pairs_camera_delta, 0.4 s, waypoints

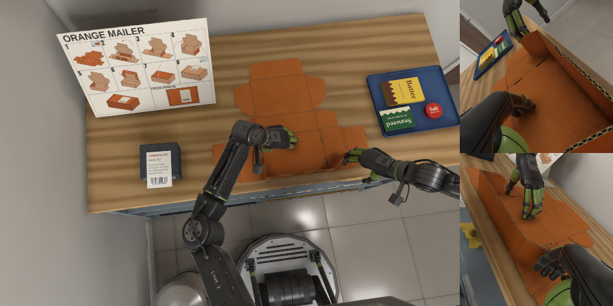R 407 58 1001, -15 31 94, -69 -72 12, 67, tips 15 5 125, 21 88 126, 4 87 125, -12 89 122, -28 90 109. L 152 -13 1048, 1 22 97, -99 15 -2, 96, tips 15 14 122, 21 -106 124, 4 -108 123, -12 -110 120, -28 -107 100. Base. Camera 1026, 1 -24 -97

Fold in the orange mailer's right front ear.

R: position x=-35 y=-19 z=+6 rotation rx=-4.9 ry=+1.6 rz=+13.5 grip=+1 thumb thumb_x=+0 thumb_y=+0 thumb_z=+0 index index_x=+0 index_y=+0 index_z=+0 middle middle_x=+0 middle_y=+2 middle_z=+0 ring ring_x=+0 ring_y=+0 ring_z=+0 little little_x=+0 little_y=+0 little_z=+0 | L: position x=-2 y=+6 z=+13 rotation rx=-0.9 ry=-0.9 rz=+0.3 grip=-5 thumb thumb_x=+0 thumb_y=-6 thumb_z=+1 index index_x=+0 index_y=+1 index_z=+0 middle middle_x=+0 middle_y=+0 middle_z=+1 ring ring_x=+0 ring_y=+0 ring_z=+0 little little_x=+0 little_y=+0 little_z=+0 | base forward=+0 left=+0 turn_left=+0.0
